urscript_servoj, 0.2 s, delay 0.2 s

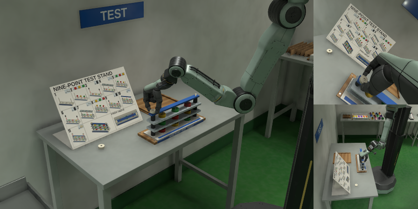R joints -30 15 111 -29 -100 41, 584 193 157, 0 0 -100, 93 -38 0, 11, tips 14 35 149, 24 77 151, 8 53 84, -14 50 75. Torso joints 706. Base. Camera 25 1521 863, 34 -84 -43, -93 -38 0
servoj([-0.5235, 0.2666, 1.9295, -0.5032, -1.7420, 0.7073])
rq_move(232)
set_thumb([0.014, 0.035, 0.149])
set_index([0.024, 0.077, 0.151])
set_middle([0.008, 0.053, 0.084])
set_ring([-0.014, 0.050, 0.075])
set_torso([0.706])
set_base([0.000, 0.000, 0.0000])

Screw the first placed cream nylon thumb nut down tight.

servoj([-0.5245, 0.2680, 1.9286, -0.5038, -1.7438, 0.7081])
rq_move(218)
set_thumb([0.020, 0.031, 0.149])
set_index([0.021, 0.083, 0.150])
set_ring([-0.013, 0.050, 0.075])
